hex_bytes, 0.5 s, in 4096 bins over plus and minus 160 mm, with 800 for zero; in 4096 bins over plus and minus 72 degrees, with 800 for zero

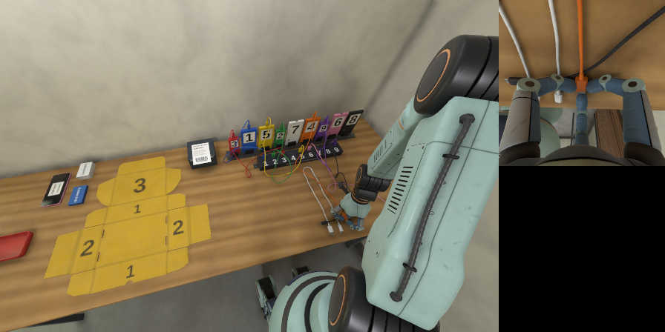R 377 727 257, 5 98 -17, 97 -9 -22, 16, tips 0 -17 131, 13 8 131, -13 8 132. Base. Camera 1509, 0 82 58, 100 0 0

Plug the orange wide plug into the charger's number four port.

81E7CF6B2800800800CED8007B681385882E81E7A383681A800800800
